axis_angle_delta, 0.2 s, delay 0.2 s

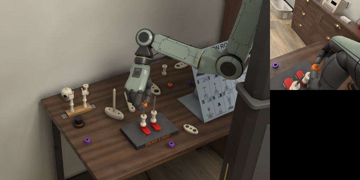R 223 326 138, -14 -13 -98, -71 70 1, 8, tips 22 36 129, 24 73 130, 8 53 82, -13 50 73. Base. Camera -1049 776 1216, 76 -25 -60, -28 -96 3

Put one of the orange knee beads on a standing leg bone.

position: -0.2 -0.2 -1.5; rotation: -0.70 0.71 0.00 12.5; gripper: 0.5; thumb: 0.0 0.2 -0.1; index: 0.1 -0.4 -0.2; middle: 0.0 0.0 -0.1; ring: 0.0 0.0 0.0
base: 0.0 0.0 0.0
